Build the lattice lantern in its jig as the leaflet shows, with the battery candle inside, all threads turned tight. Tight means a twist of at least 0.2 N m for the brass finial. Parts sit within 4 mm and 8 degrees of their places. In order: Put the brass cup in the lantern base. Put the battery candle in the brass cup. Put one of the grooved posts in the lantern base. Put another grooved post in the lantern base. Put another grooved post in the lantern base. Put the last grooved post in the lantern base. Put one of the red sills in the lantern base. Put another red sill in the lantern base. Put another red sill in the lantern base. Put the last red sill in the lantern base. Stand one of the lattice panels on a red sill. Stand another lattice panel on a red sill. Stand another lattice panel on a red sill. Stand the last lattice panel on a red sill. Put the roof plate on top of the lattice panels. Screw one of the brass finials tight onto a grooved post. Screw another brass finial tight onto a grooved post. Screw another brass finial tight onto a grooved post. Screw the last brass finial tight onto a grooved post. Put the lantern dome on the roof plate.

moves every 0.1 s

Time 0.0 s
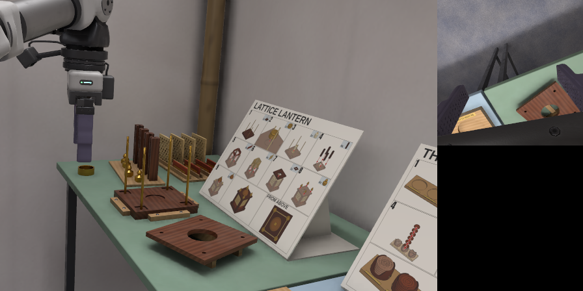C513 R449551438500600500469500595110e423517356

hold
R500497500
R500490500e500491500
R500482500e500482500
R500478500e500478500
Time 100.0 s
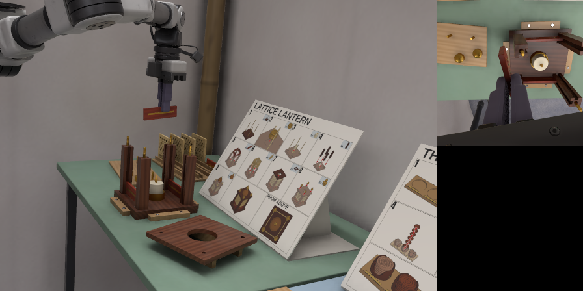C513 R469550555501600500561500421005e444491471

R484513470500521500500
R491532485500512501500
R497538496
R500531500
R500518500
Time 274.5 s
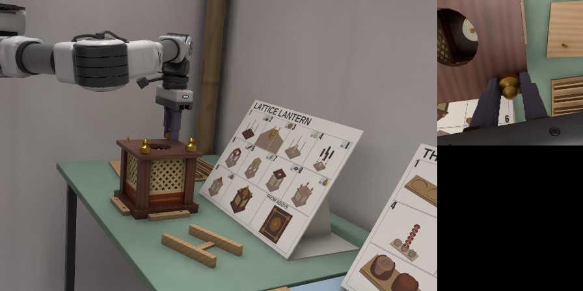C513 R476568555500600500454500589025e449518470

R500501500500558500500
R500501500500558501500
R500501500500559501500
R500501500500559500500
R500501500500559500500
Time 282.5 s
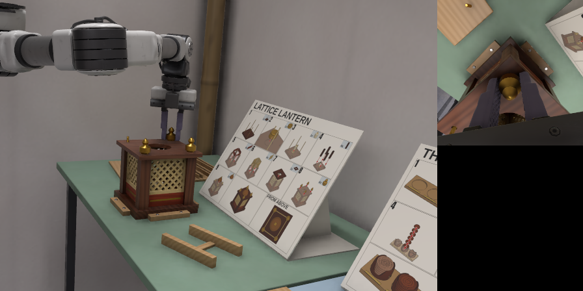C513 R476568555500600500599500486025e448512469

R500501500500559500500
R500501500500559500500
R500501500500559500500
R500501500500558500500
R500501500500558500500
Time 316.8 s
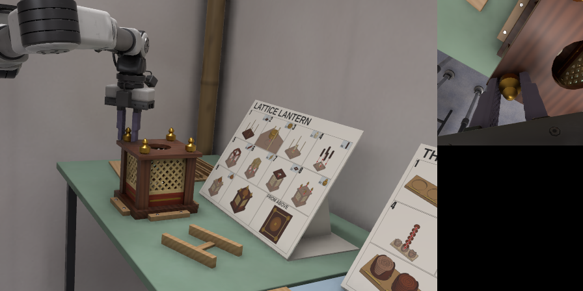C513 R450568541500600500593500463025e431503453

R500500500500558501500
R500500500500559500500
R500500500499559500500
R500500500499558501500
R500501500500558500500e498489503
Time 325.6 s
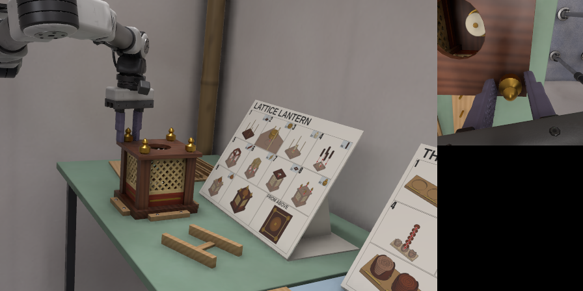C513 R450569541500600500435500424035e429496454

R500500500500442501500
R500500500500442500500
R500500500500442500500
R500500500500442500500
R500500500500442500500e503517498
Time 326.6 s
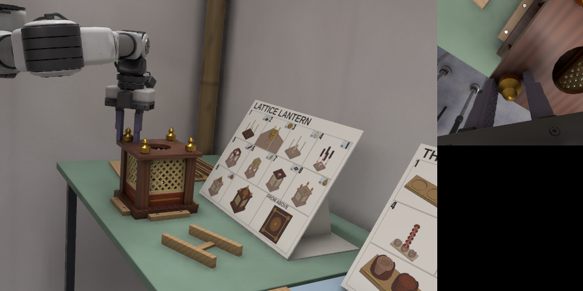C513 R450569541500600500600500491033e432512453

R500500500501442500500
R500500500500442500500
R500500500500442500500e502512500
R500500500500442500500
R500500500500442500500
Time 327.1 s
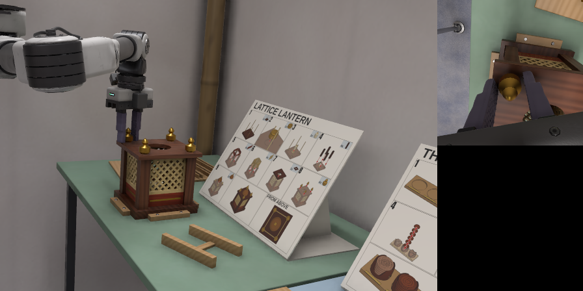C513 R450569541500600500554500584033e433518453

R500500500501442500500
R500500500500442500500
R500500500500442500500e502513501
R500500500500442500500e500501499
R500500500500442500500e499489499
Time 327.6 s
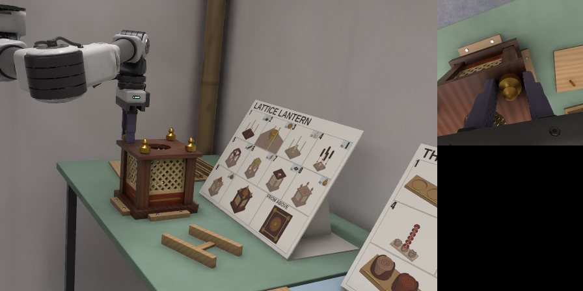C513 R450569541500600500451500587033e434523453

R500500500500446500500
R500500500500466500500
R500500500500488500500
hold
hold
R500500500500500500487
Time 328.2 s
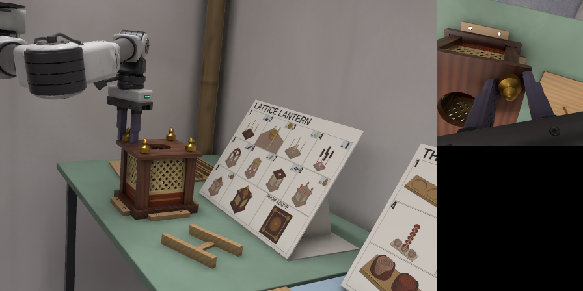C513 R450569541500600500420500560033e434521453

hold
hold
hold
hold
hold
R500500500500513500500
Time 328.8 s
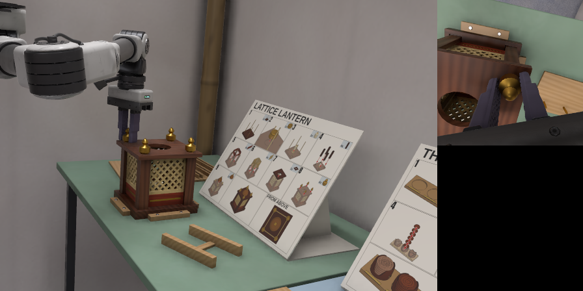C513 R450569541500600500420500560025e434521453

R500500500500534500494
R500500500500549500500
R500500500500554500500
R500500500500555500500
R500500500500554500500
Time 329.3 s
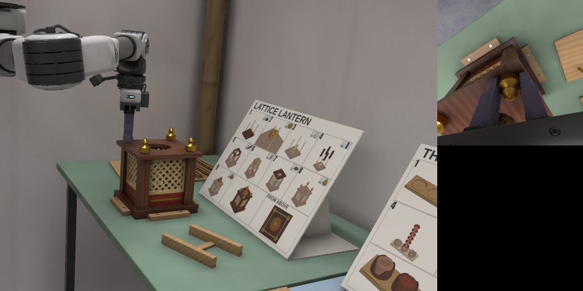C513 R450569541500600500492500600025e433517453

R500500500500554500500
R500500500499555500500
R500500500499555501500
R500500500500554500500
R500500500500554500500
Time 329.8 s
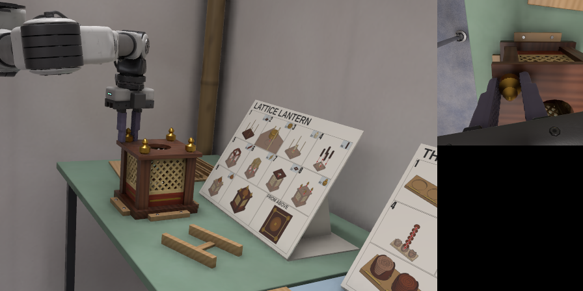C513 R450569541500600500581500559025e432511453

R500500500500555500500
R500500500499555500500
R500501500499554500500
R500501500500554500500
R500501500500555500500
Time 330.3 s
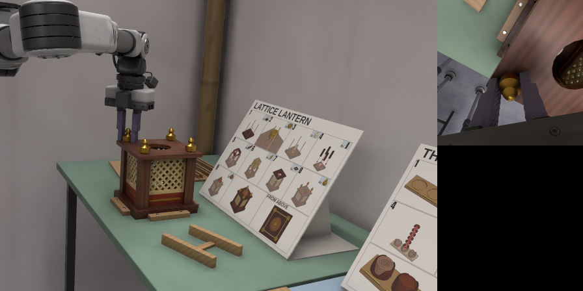C513 R450569541500600500592500462025e431504453

R500501500500549500500
R500501500500537500500
R500500500500529501500
R500500500500526501500
R500500500500526500500
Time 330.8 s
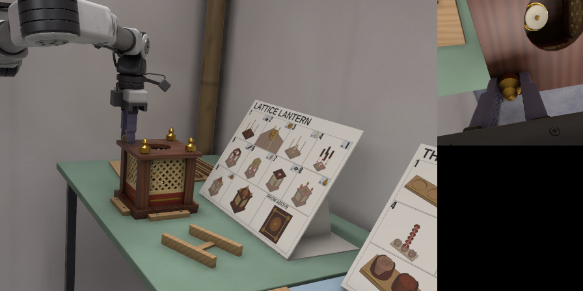C513 R450569541500600500546500411025e430499454

R500500500500526500500
R500500500500526500500
R500500500500526500500
R500500500500526500500
R500500500500526500500
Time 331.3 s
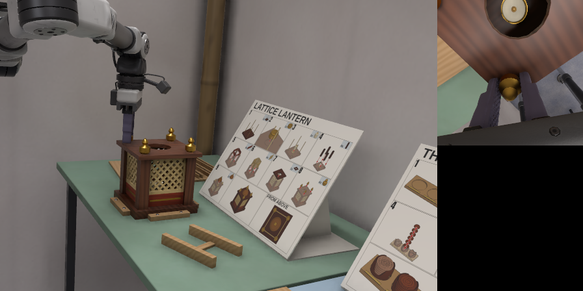C513 R450569541500600500499500400025e429495455

R500500500499526500500
R500500500499526500500
R500500500500500500500
hold
hold
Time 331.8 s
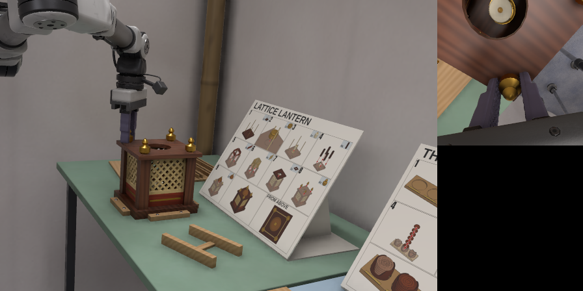C513 R450569541500600500478500402025e429492455

hold
hold
R500500500500500500500
R500500500500504500500
R500500500500507500500
R500500500500506500500
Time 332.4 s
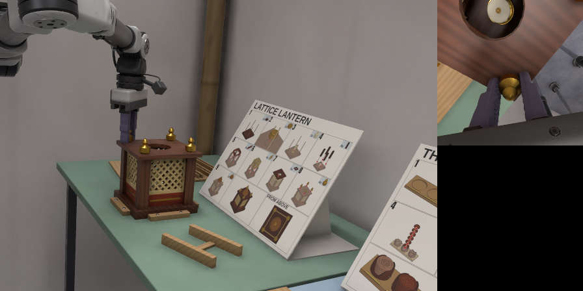C513 R450569541500600500474500404025e429492455

hold
hold
R500500500500501500517
hold
hold
hold
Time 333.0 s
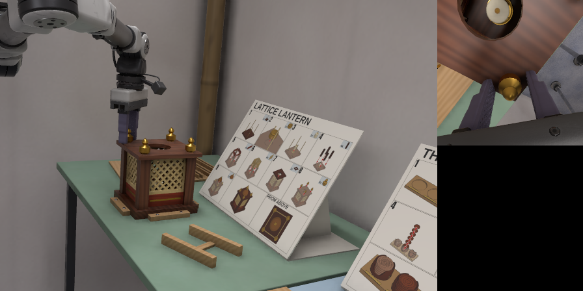C513 R450569541500600500472500404042e429492456

R500498500
R500488500
R501477500e495495499
R503466502e500505498
R506461507500499500500e505503502
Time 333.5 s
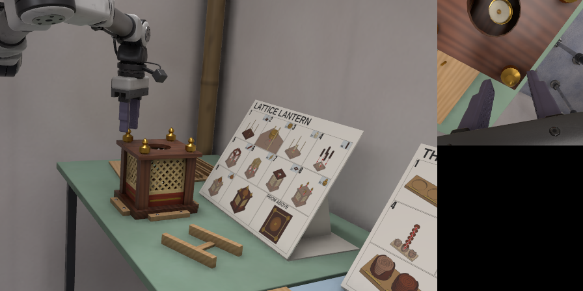C513 R450562541500600500472500404042e428492455

R517468519500496499500e518495516
R527481531499494498500
R533496538499492498500
R534508539499492498500
R535514539500492498500
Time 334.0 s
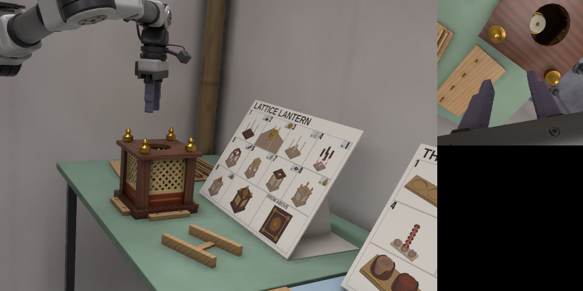C513 R464552557503600499483499401042e443489471

R535515539500492497500
R535515539500492497500
R535514540500492497500
R535515540500492497500
R535515539500492497500
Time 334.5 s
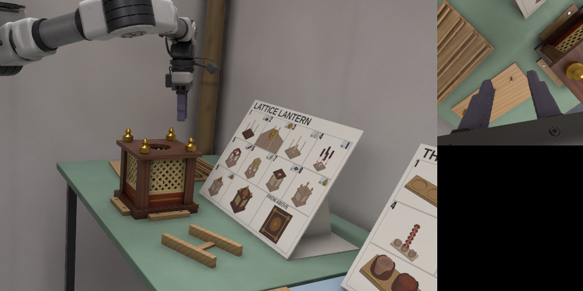C513 R483559579507600499498499400042e457494493

R535515539501491497500
R536515540501491497500
R536515540501492497500
R535515540500492497500
R535515539500492496500
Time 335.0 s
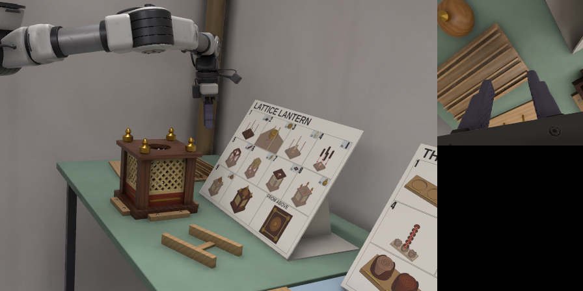C513 R501566601511599501514500401042e464502517

R535516539501492496500
R535516539501492497500
R534518538501492497500
R531525534501493497500
R525531527501494498500
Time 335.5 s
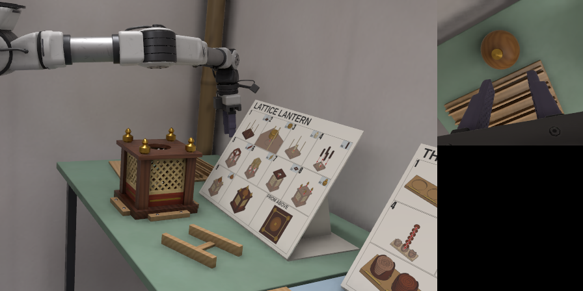C513 R519576622515599504528500404042e464513543

R515530516501496498500
R507524507
R503514501
hold
hold
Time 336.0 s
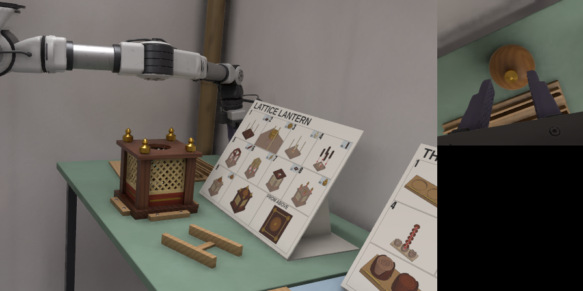C513 R523586627517598506531500405042e462519550

hold
R501508500
R502516499
R501518499
R501514500
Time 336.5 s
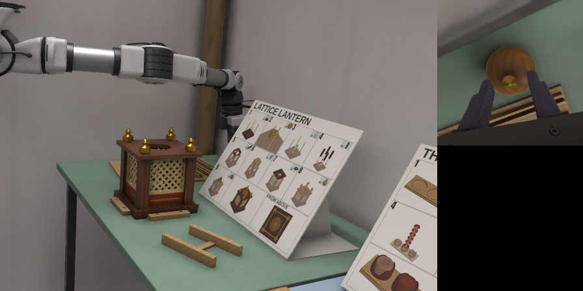C513 R524591627517598506531500405042e462522550

R501508500
hold
hold
hold
R500499500499500500460
R500500500499500500460
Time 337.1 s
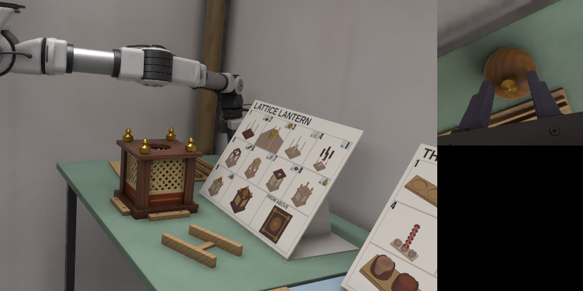C513 R524593626517598505531500405042e462523551

R499500500500500500460
R500500500500500500461
hold
hold
R499498500
